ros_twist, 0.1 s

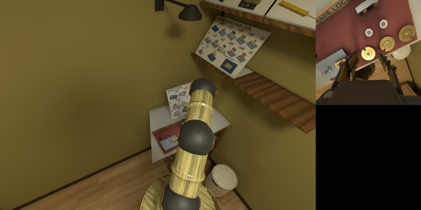R 254 -538 63, 0 0 -100, -76 -65 0, 69. Base. Camera 26 119 1085, 45 -54 -71, -77 -64 0

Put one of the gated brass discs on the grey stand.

twist: {linear: {x: -0.007, y: 0.002, z: -0.018}, angular: {x: 0.00, y: 0.00, z: 0.00}}
gripper: {position: 0.069}
cmd_vel: {linear: {x: 0.000, y: 0.000}, angular: {z: 0.00}}
